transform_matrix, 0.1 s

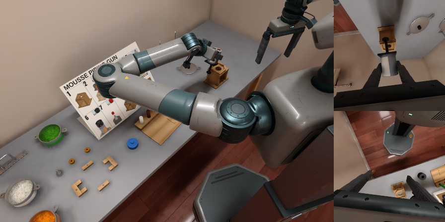R 361 -110 298, 0 0 -100, 0 100 0, 128. L 540 62 221, 37 -69 -63, 88 48 -1, 51. Base. Camera -221 516 888, 59 -15 -79, -29 -96 -3
right matrix: -1.000 0.000 -0.002 0.361 0.000 1.000 -0.002 -0.110 0.002 -0.002 -1.000 0.298; gripper: 0.128
left matrix: -0.309 0.876 0.371 0.540 0.545 0.483 -0.686 0.062 -0.780 -0.010 -0.626 0.221; gripper: 0.051
base: 0.000 0.000 0.000

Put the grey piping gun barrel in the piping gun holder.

right matrix: -1.000 0.000 -0.001 0.361 0.000 1.000 -0.001 -0.109 0.001 -0.001 -1.000 0.298
left matrix: -0.204 0.884 0.419 0.566 0.390 0.467 -0.794 0.016 -0.898 0.002 -0.441 0.225; gripper: 0.042
